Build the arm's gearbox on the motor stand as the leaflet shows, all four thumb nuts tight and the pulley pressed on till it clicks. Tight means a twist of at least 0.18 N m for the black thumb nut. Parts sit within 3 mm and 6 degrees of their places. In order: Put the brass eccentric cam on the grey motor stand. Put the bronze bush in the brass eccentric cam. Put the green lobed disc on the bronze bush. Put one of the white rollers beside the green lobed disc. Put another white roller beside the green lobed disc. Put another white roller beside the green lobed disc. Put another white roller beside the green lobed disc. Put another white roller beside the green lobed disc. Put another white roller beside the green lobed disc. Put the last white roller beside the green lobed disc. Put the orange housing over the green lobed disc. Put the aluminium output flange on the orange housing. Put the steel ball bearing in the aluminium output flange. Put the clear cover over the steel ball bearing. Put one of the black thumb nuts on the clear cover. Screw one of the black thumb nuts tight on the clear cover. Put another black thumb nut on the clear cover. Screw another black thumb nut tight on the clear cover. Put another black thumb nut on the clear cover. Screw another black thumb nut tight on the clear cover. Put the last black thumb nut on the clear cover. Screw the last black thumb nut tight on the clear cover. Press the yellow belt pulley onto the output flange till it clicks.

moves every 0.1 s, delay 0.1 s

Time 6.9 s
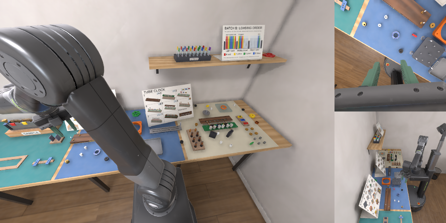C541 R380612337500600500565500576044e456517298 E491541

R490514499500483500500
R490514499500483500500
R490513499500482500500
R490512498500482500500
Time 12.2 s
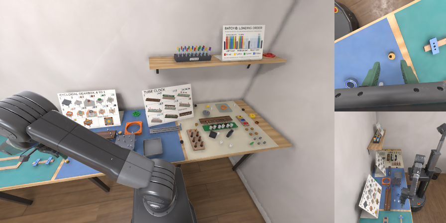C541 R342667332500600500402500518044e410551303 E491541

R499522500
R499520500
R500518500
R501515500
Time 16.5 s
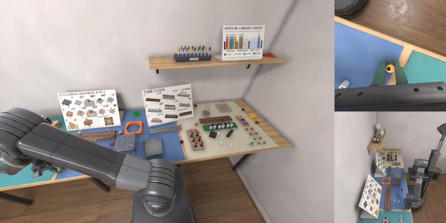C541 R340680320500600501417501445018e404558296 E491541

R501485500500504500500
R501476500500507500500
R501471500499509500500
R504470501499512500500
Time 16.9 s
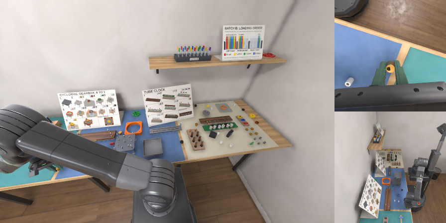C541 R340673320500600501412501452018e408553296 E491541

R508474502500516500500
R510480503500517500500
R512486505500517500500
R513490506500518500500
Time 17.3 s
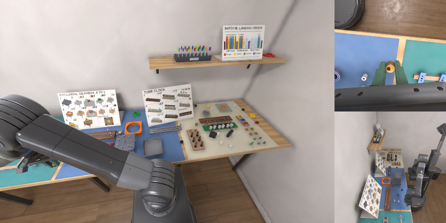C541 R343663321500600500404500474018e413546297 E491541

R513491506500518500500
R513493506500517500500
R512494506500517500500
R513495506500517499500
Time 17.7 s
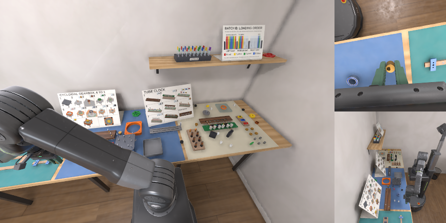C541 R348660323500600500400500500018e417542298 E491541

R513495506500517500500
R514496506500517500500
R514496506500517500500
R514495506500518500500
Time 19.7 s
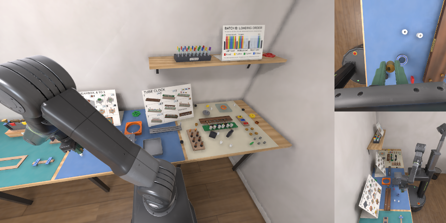C541 R377652337500600499478501597018e435528304 E491541

R514497506500517500500
R514496507500518500500
R513495506501518500500
R513495506500517500500
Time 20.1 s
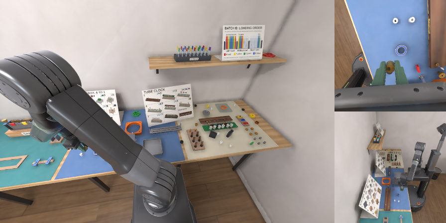C541 R382651340500600500505500600018e439526305 E491541

R514495506500517500500
R515496506500517500500
R514496506500517500500
R514496507500517500500
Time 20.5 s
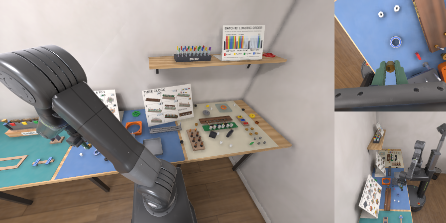C541 R388649342500600500530500595018e443524305 E491541

R516497507500517499500
R517498507500517500500
R517498508500518500500
R519498508500518500500
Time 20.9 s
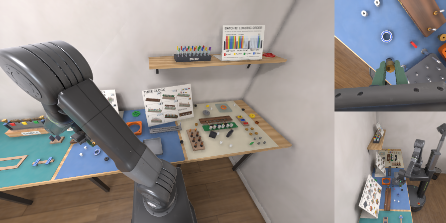C541 R395648346500600500555500584018e446522307 E491541

R519497508500517500500
R520498508500517500500
R522499508500517500500
R525500509501517500500
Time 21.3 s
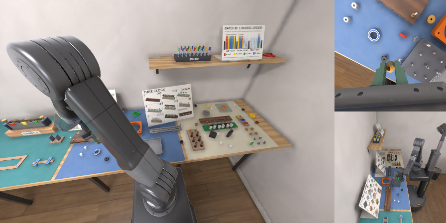C541 R403647349500600499575501566018e451520308 E491541

R527501510501517500500
R528502510500517500500
R529502511500518499500
R530501511500518499500
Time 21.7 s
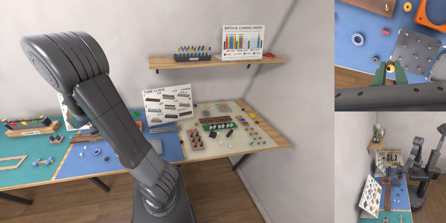C541 R414648354500600500590500544018e456519310 E491541

R529501510500517500500
R526502508500514500500
R521502507500512500500
R515501506501509500500
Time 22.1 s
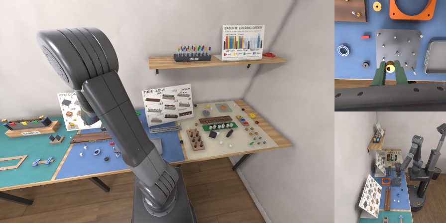C541 R426649358500600499598500521018e460518312 E491541

R511500504501506500500
R506500501500504500500
hold
hold
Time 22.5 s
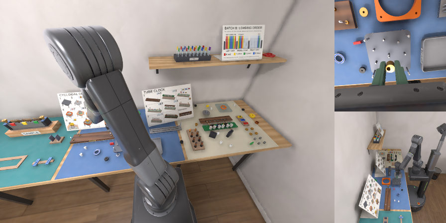C541 R430650359500600500599500513018e461517312 E491541

hold
R501502500
R501504500
R500507500500501500500
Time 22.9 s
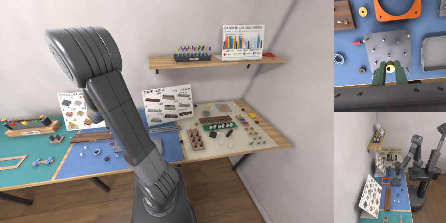C541 R430651359500600500599500513018e461518313 E491541

R500509500
R500512500500501500500
R501513500
R501512500
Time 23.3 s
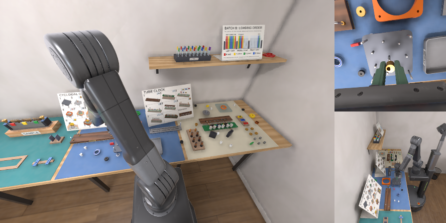C541 R429656360500600500599500511018e457520316 E491541

R501509500
R501507500
R501505500
hold
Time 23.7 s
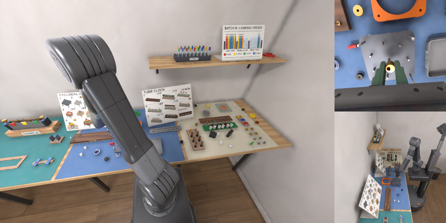C541 R430659360500600500599500511018e454522318 E491541

R501500499
hold
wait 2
R501500500
R501501500
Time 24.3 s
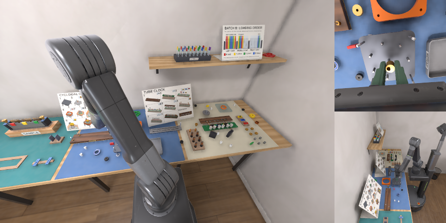C541 R430660360500600500599500511018e454522318 E491541

hold
R501502500
R500503500
R500504499
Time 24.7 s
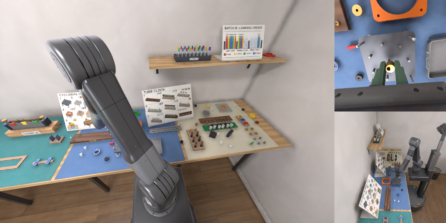C541 R430661360500600500599500511018e453522319 E491541

R501503499
R501504500
R501504500
R501503499
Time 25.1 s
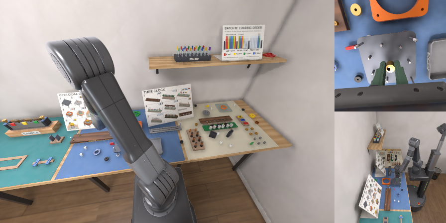C541 R430663360500600500599500511018e452523320 E491541

R501502499
R500503499
R500504499
R501504499
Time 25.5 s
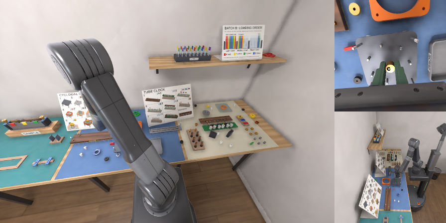C541 R430664360500600500599500511018e451524321 E491541

R500503499500500501500
R500502499
R500502499
R501501500
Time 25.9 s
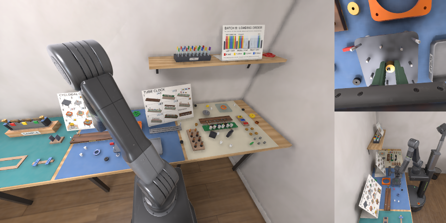C541 R429665360499600500599501511018e450525322 E491541

R501499499
hold
hold
hold
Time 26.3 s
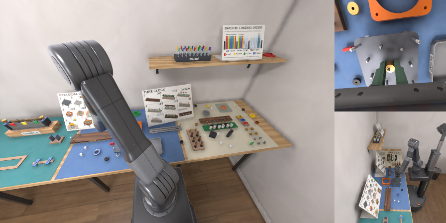C541 R430666360499600500599501511018e450525322 E491541

hold
hold
R500500499500500500516
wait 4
R501499500
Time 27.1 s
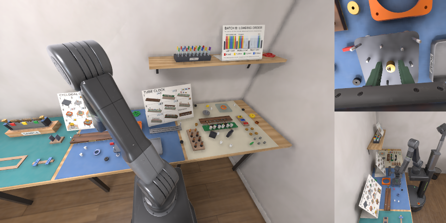C541 R429666360499600500599501511034e450525322 E491541

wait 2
R501494499500500500512
R501489499
R502482499
R502476499
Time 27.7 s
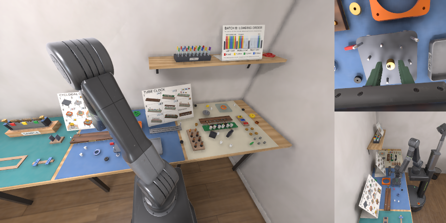C541 R430661360500600500599500511044e453522319 E491541

R501470499
R501467500500499500500
R501469500
R500475500
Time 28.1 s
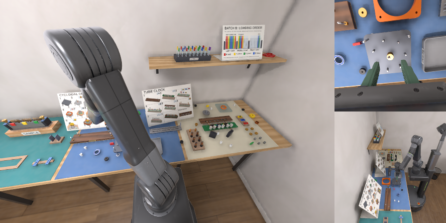C541 R430648360499600500599501512046e463517311 E491541

R500482500
R501487500
R501493500
hold
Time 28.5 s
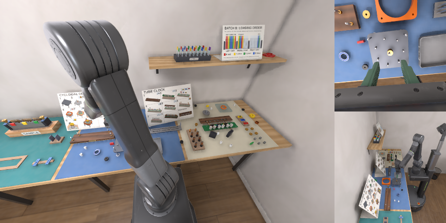C541 R430642360499600500599501512046e466515308 E491541

hold
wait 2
B500499500
B500493500
B500483500
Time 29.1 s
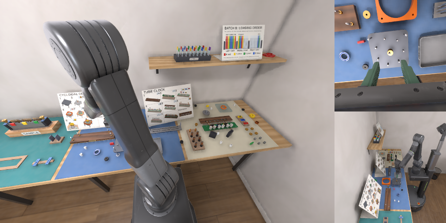C541 R430642360500600500599500512046e467515309 E491541

B500470500
B499458500
B499449500
B499443500
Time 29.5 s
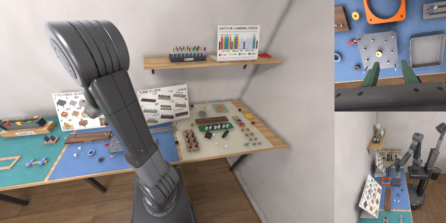C541 R436641359500600500599500511046e476514308 E491541

B499439500
B499437500
B500439499
B500443499
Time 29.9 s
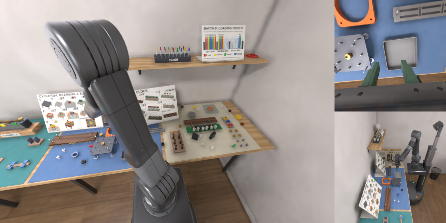C542 R440646355499600500599501512046e480519304 E491541

B500449500
B499457500
B499467500
B500479500
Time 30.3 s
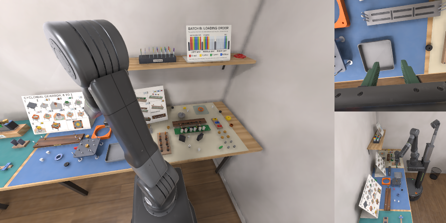C542 R427642359499600500599501511046e464515307 E491541

hold
hold
hold
hold
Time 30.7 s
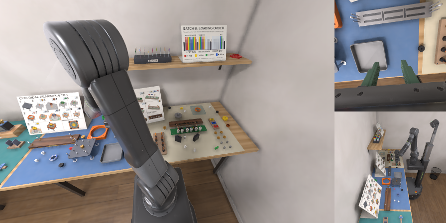C541 R428639360499600500599501513046e465513309 E491541

hold
R508499501500501500500
R515499502
R523500504500502500500
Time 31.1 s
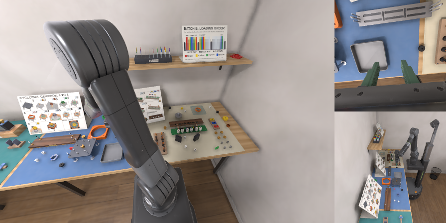C542 R432643358500600500599500513046e469516307 E491541

R530500505500503500500
R538500505500504500500
R544500505500505500500
R547500506500505500500
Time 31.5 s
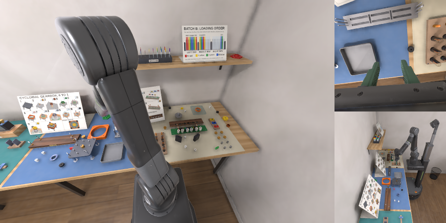C542 R446643360499600500600501508046e476515306 E491541

R547499507500505500500
R547500508501505499500
R547501508501505499500
R547500509500505499500
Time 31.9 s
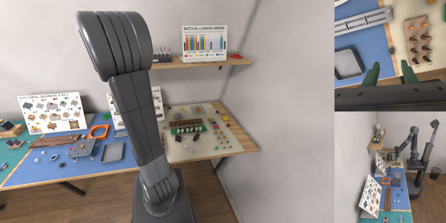C541 R465640367499600500600501499046e481510309 E491541

R547499509500505499500
R547499510500504499500
R546498509500504499500
R546499509500505499500
